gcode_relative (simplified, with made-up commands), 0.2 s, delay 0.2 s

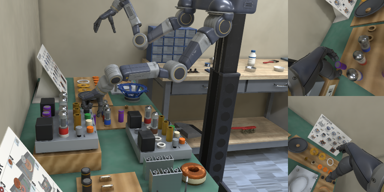R 541 -376 375, 0 0 -100, 100 0 0, 96, tips 15 -12 123, 21 106 124, 4 106 125, -13 107 122, -28 104 102. L 667 218 67, 0 0 -100, -77 64 0, 38, tips 15 -20 125, 24 -73 125, 6 -74 125, -10 -40 66, -21 -39 60. Base. Camera 774 1481 595, -25 -91 -33, -97 25 6

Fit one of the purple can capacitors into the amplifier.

T2 G91 G1 X0.1 Y0.0 Z-6.0 A0.0 B0.0 C0.0 S24.1
T2 M100 (thumb) 0.1 -2.5 0.0
T2 M100 (index) 0.0 2.4 0.0
T2 M100 (middle) 0.0 3.1 0.0
